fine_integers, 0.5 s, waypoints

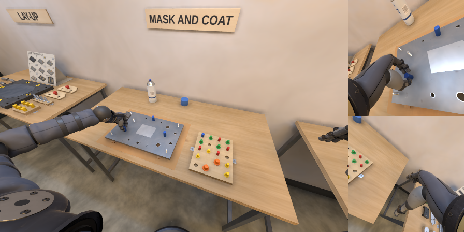R 460 -370 277, 0 0 -100, 100 0 0, 96, tips 15 -12 123, 21 106 124, 4 106 125, -13 107 122, -28 104 102. L 521 471 56, 0 0 -100, -94 -34 0, 19, tips 15 -30 125, 24 -62 125, 6 -66 126, -10 -43 57, -22 -42 51. Base. Head 18 41. Camera 130 26 593, 71 23 -66, 31 -95 0
46028,-37014,27749,-22213,-22207,8,9600,1496,-1203,12307,2111,10564,12424,395,10632,12533,-1254,10667,12163,-2815,10435,10223,52070,47110,5593,25729,-17994,-38,1926,1465,-3006,12478,2399,-6249,12527,612,-6615,12583,-975,-4274,5660,-2171,-4150,5132,0,0,0,3110,7211

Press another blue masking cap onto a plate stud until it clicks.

46026,-37042,27752,-22213,-22208,4,9600,1492,-1200,12307,2112,10562,12425,393,10631,12533,-1256,10666,12164,-2816,10434,10224,53812,47850,7324,25733,-17997,-35,2265,1465,-2806,12378,2391,-6593,12523,612,-6573,12582,-971,-4159,6374,-2139,-3973,5825,0,0,-4,3113,7211
